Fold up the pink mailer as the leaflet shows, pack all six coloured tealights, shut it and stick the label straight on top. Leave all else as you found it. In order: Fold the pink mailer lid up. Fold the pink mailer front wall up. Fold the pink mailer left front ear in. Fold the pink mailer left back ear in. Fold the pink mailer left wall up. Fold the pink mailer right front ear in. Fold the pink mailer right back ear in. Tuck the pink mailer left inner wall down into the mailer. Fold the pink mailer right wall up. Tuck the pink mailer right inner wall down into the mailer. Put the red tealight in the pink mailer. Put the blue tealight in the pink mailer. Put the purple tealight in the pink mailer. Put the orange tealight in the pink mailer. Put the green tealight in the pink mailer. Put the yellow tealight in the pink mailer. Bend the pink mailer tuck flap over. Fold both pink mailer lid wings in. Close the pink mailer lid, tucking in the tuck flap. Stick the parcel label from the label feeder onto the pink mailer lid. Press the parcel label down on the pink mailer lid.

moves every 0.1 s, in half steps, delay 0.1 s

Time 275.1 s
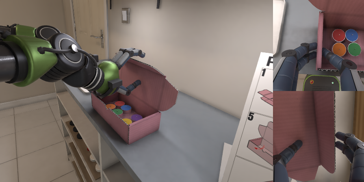C525 R508537363569497572497400498072t500455645i512544647m488544647e438500245 L475568381546582533559500419004t500512645i512491646m488491646e366500335

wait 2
R490500490
R478500476
R465500463
R457500454
R455500453
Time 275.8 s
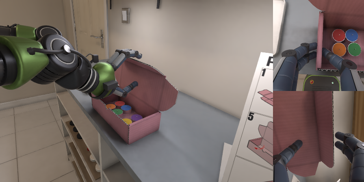C525 R505537360569497572497400498072t500455645i512544647m488544647e437500242 L475568381547582533559499419004t500512645i512491646m488491646e366500336

R455502453
R464502462
hold
R489498489
hold
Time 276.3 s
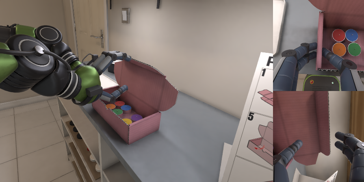C525 R498537353569497572497400498072t500455645i512544647m488544647e435498233 L475568381547582533559500419004t500512645i512491646m488491646e366500336

hold
hold
Rt500505500i500495500m500495500 Lt500486494i500511495m500511496
Rt500507500i500494500m500494500 Lt500496499i500503499m500503499
Rt500507500i500495500 Lt500501500i500499500m500499500
Rt500503500i500497500m500497500 Lt500502500i500498500m500498500
